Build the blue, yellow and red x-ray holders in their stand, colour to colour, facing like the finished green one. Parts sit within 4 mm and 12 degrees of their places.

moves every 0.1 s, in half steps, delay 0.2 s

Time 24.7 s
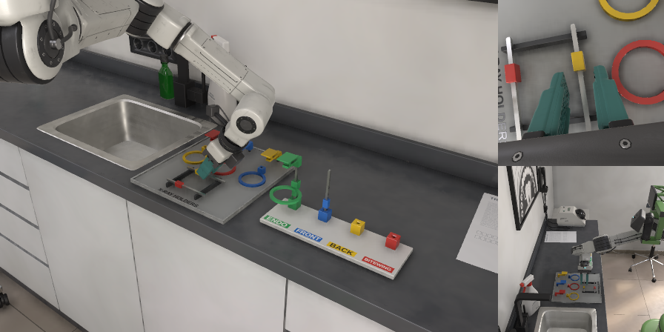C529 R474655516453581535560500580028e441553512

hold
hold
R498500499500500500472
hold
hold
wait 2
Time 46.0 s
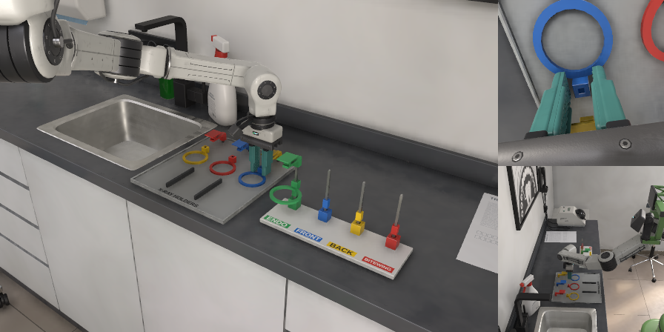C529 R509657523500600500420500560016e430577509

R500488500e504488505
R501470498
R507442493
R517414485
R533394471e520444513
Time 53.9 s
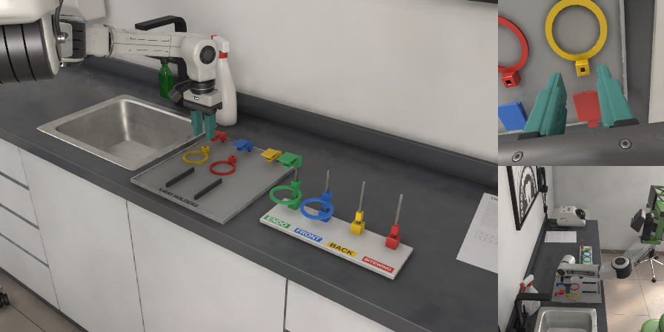C529 R471646551500600500420500560033e401568511

hold
R500512500
R500526500
R501540498
R501544498
R501538498
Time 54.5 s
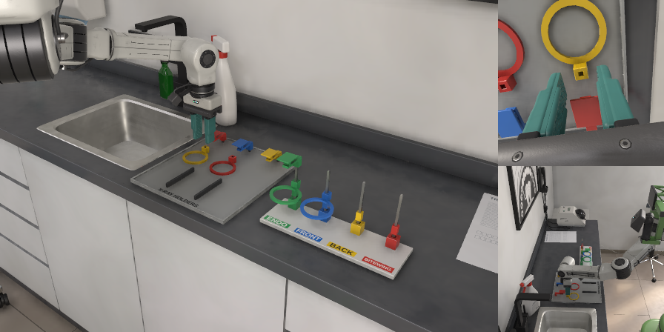C529 R471649551500600500420500560033e402570511

R501528498
R500514500
hold
hold
hold
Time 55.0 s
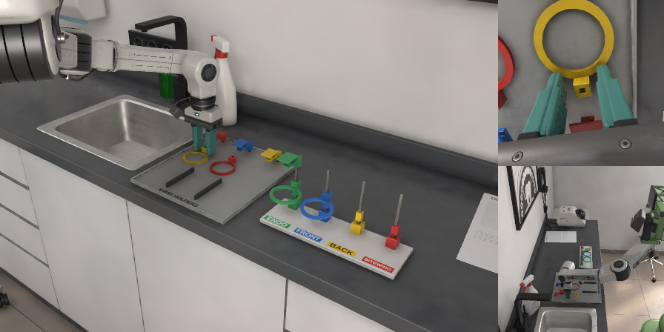C529 R471657551500600500420500560033e404575510

hold
R500500500500500500467
hold
hold
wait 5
R500488500
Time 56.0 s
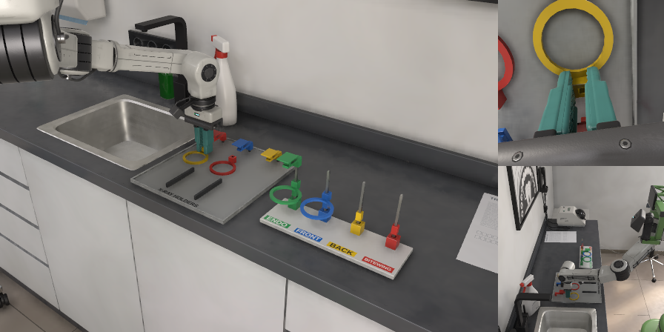C529 R471657551500600500420500560015e404575510

R501468498e496480507
R513444487e494464510
R534422469e501456513
R555414450e515456514
R571416436e529460514
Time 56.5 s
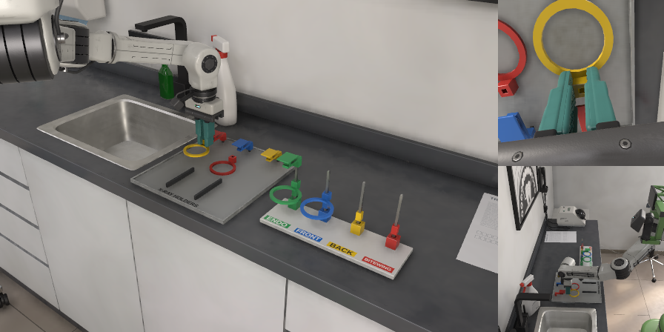C529 R474647548500600500420500560014e403569512

R580424425e542464512
R585428421e550468510
R586436417e563470509
R588442414e570472506
R589448412e577478502
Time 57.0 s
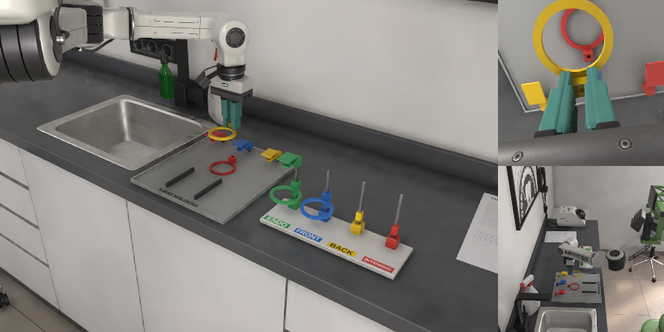C529 R495627529500600500420500560014e414559515

R589454412e582478498
R590460410e585480492
R590464406e594484486
R590470403e596488480
R590476403e597488474
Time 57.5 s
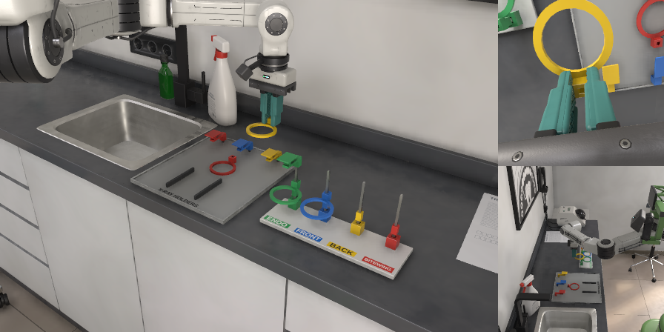C529 R518615505500600500420500560014e436553513

R588484402e597492467
R589494400e603498456
R588506399e598506451
R583520399e595514444
R573530407e583514444
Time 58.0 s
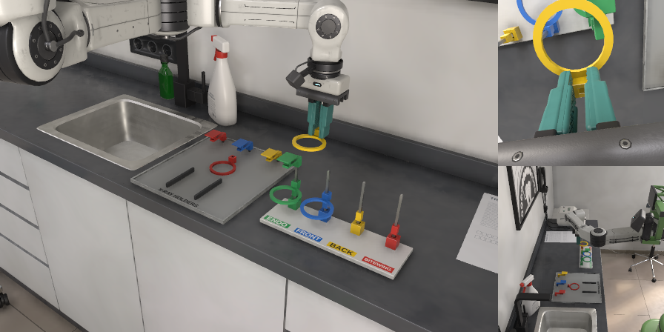C529 R542612479500600500420500560014e463552503

R563538419
R547538440
R531532458
R517518477
R506508490
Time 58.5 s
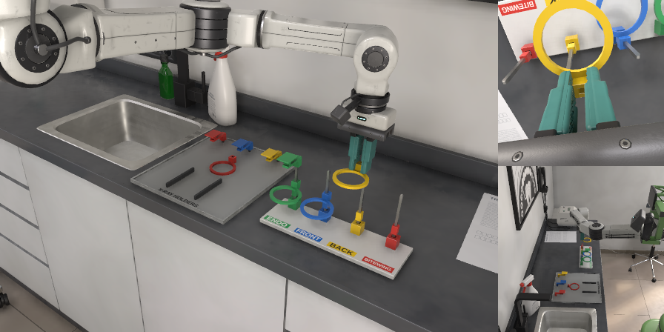C529 R556621460500600500420500560014e480557490

hold
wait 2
R500508500
R500520500
R500538500
R500550500
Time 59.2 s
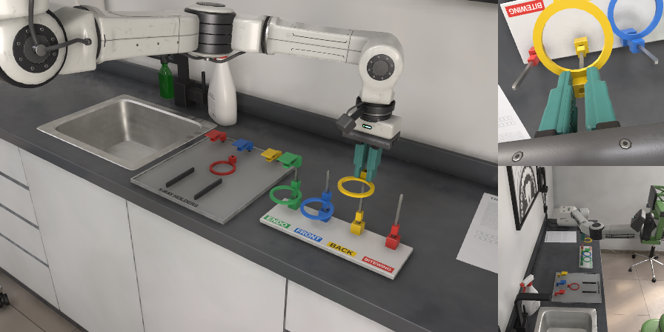C529 R557624458500600500420500560014e481559489

R498562499e500528493
R500566500e501528491
R500560500
R500544500
R500522500
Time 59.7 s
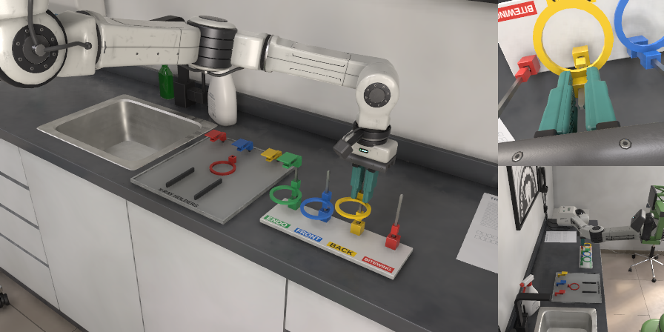C529 R557639459500600500420500560014e481567486

hold
R500502500
hold
R500500500
hold
hold
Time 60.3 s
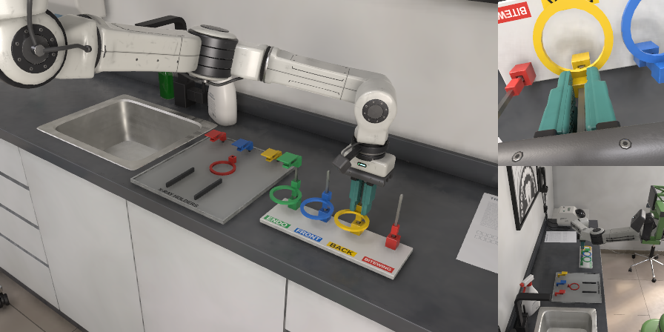C529 R558642458500600500420500560014e481568486

hold
hold
hold
hold
hold
R500500500500500500519
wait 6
R506494509
